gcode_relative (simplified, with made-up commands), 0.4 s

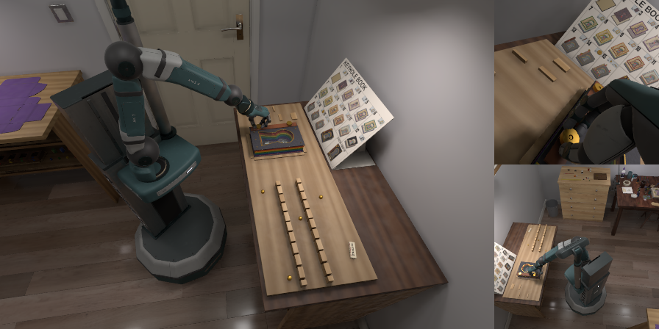R 269 437 86, -9 8 -99, 61 80 1, 15, tips 13 30 124, 25 60 124, 6 62 124. Base. Camera 755 -225 811, -41 48 -77, 78 63 -2

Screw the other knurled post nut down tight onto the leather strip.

G91 G1 X0.2 Y0.3 Z-0.6 A2.4 B3.0 C-4.9 S0.5
